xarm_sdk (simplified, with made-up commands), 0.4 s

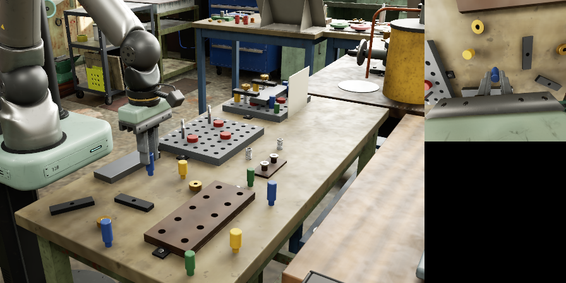R 456 -14 67, 0 0 -100, 0 -100 0, 17. Base. Camera 1055 -666 483, -51 76 -40, 83 55 -2
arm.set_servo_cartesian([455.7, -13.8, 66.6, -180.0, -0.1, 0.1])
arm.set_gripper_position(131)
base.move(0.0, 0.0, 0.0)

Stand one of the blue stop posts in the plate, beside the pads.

arm.set_servo_cartesian([463.4, 44.5, 106.0, -180.0, 0.0, 0.1])
arm.set_gripper_position(0)
base.move(0.0, 0.1, 0.0)
